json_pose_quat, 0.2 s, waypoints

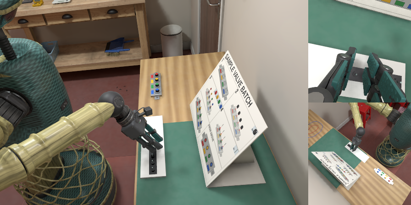R 673 -226 51, 53 5 -85, 10 -100 0, 24. Base. Camera 839 -838 766, -18 75 -64, 98 15 -10
{"arm": {"position": [0.673, -0.226, 0.051], "rotation": [0.013, -0.959, -0.047, -0.278], "gripper": 0.024}, "base": [0.000, 0.000, 0.000]}

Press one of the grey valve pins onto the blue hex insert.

{"arm": {"position": [0.673, -0.226, 0.050]}}
